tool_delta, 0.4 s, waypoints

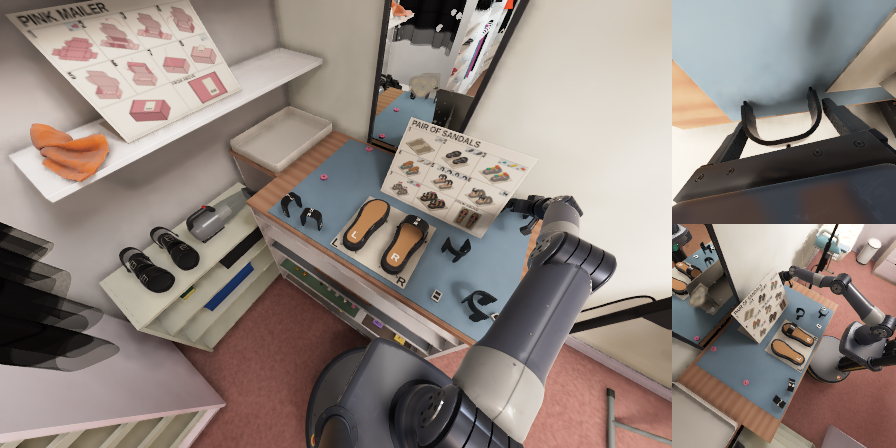R 703 668 569, 18 73 66, -96 0 27, 105. Base. Camera 707, 0 81 59, 100 0 0

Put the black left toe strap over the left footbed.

R500500500500500500460
